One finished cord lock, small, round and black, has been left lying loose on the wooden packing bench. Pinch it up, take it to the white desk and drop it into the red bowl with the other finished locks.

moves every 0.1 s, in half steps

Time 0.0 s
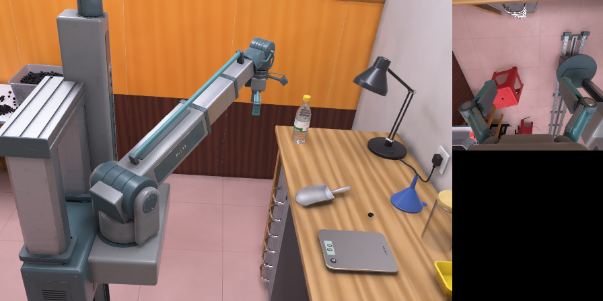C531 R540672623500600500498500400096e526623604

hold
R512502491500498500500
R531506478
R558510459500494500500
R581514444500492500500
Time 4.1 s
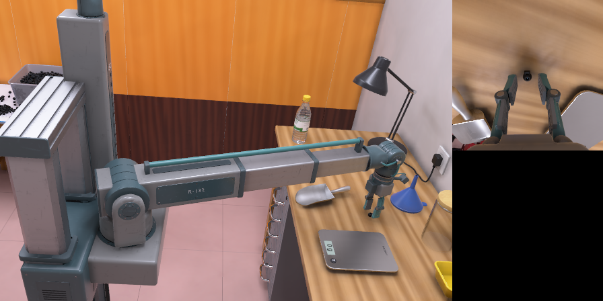C531 R642728549500600500532500405035e618671542

hold
R500510500
hold
hold
hold
R500500500500500500479
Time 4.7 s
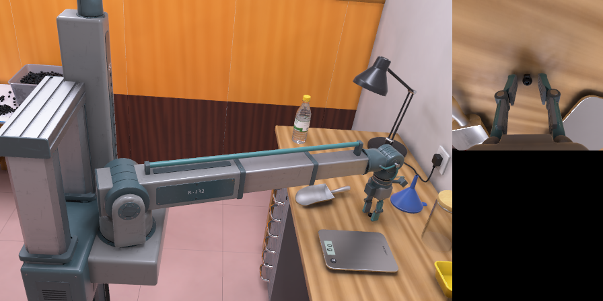C531 R642730549500600500532500405035e618673542

hold
hold
hold
hold
hold
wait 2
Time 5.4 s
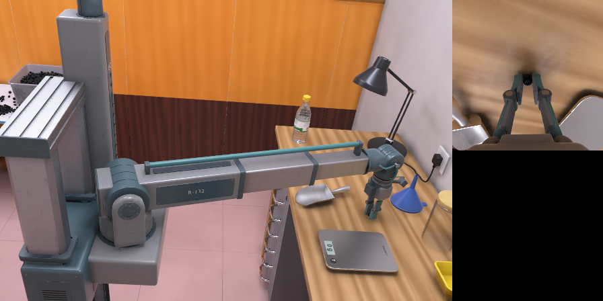C531 R642730549500600500532500405015e618673542

R500488500
R500476500
R498458500
R498446500
R500438500
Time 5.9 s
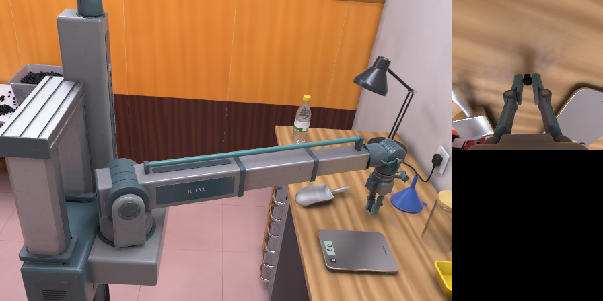C531 R641724549500600500532500405015e618668542

R500432500
R500436500
R500446500
R500464500
hold
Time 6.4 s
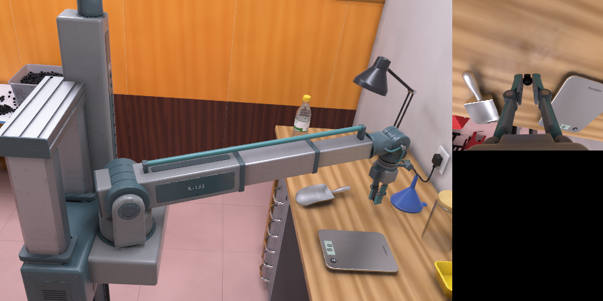C531 R641713549500600500532500405015e618658542

hold
R500498500
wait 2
B499500502
B494500507
B487500516
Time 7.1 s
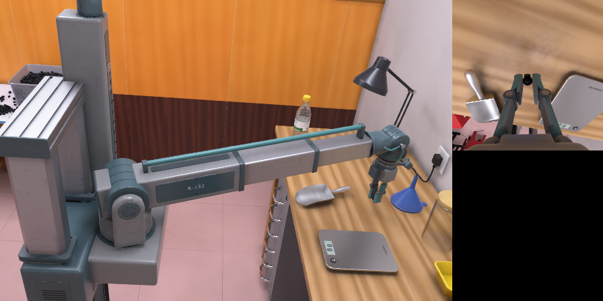C531 R640713551499600500533500406015e617657543

B480500525
B473501534
B467502541
R498498502500500498500 B460502548
B454504555
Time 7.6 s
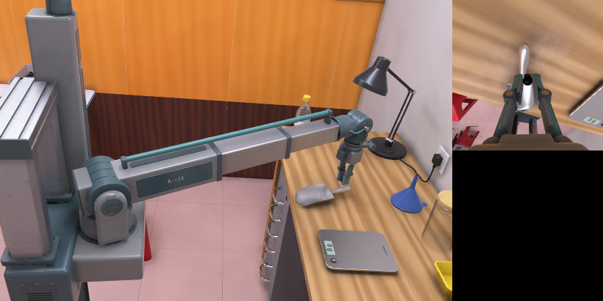C531 R616713578500600500545500411015e593657567

B448508562
B443511567
B439514571
B436518575
R500500500 B434523578
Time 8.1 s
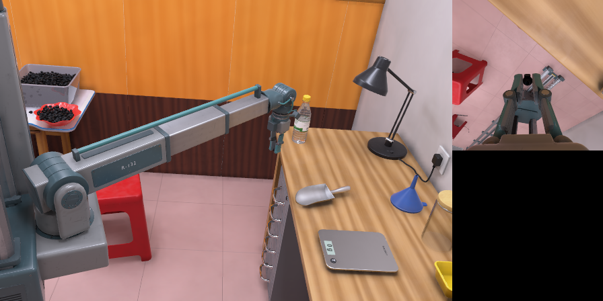C531 R556712626500600500565500424015e537657610

B433527580
B434531581
B436536582
B439539581
B443541578
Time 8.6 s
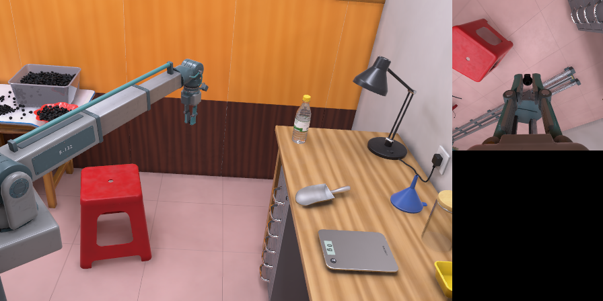C531 R470713672500600500585500447015e456657651

B448543575
B454543572
B460542568
B466539562
B471536556
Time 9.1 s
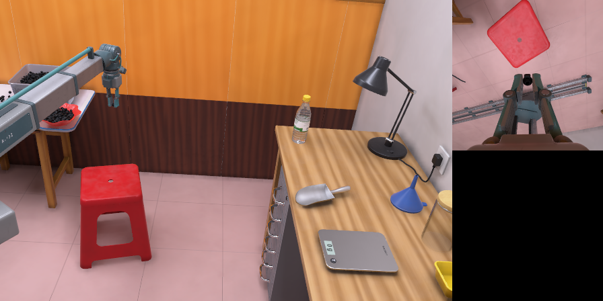C531 R387712699501600500596500471015e379657676

B476533550
B481529543
B486524534
B490518526
B493512518
